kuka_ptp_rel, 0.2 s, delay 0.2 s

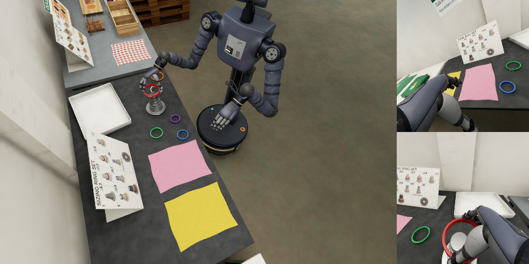R joints 12 12 10 118 16 -78 45, 567 -288 188, 39 43 -81, 80 -60 7, 96, tips 16 -12 123, 21 98 127, 4 103 125, -13 101 122, -28 94 107. L joints 22 27 -10 130 27 -94 31, 509 200 244, 17 -17 -97, -98 0 -17, 96, tips 15 12 123, 21 -106 124, 4 -106 125, -13 -107 122, -28 -104 102. Torso joints 754. Base. Camera 1117 493 1159, -44 -31 -85, -64 77 5

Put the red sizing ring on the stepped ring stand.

R: PTP_REL {A1 -0.02, A2 -0.08, A3 -0.06, A4 0.06, A5 -0.10, A6 -0.01, A7 0.03}
R: GRIP(82.4)
R: SET_thumb({thumb_x 1.4, thumb_y -1.0, thumb_z 0.0})
R: SET_middle({middle_x -1.4, middle_y 0.5, middle_z -0.3})
